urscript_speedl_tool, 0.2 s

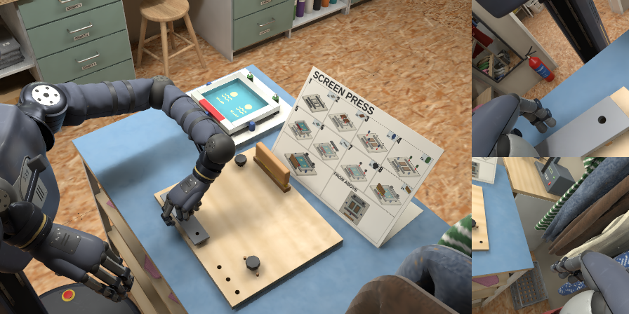R -236 734 425, 0 100 0, 99 0 -15, 96, tips 15 -12 123, 21 106 124, 4 106 125, -13 107 122, -28 104 102. L -133 1034 781, -2 100 -1, 84 2 55, 60, tips 15 -9 124, 23 -84 125, 6 -84 125, -10 -40 66, -22 -39 60. Base. Camera 1933, 0 72 69, 100 0 0

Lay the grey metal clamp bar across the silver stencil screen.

speedl(in_tool([0.000, 0.000, 0.000, 0.00, 0.00, 0.00]), a=5) # right
rq_move(0) # right
set_thumb([0.000, 0.000, 0.000]) # right
set_index([0.000, 0.000, 0.000]) # right
set_middle([0.000, 0.000, 0.000]) # right
set_ring([0.000, 0.000, 0.000]) # right
set_little([0.000, 0.000, 0.000]) # right
speedl(in_tool([0.001, 0.002, 0.017, 0.00, 0.00, 0.00]), a=5) # left
rq_move(95) # left
set_thumb([0.000, 0.000, 0.000]) # left
set_index([0.000, 0.000, 0.000]) # left
set_middle([0.000, 0.000, 0.000]) # left
set_ring([0.000, 0.000, 0.000]) # left
set_little([0.000, 0.000, 0.000]) # left
set_base([0.000, 0.000, 0.00])
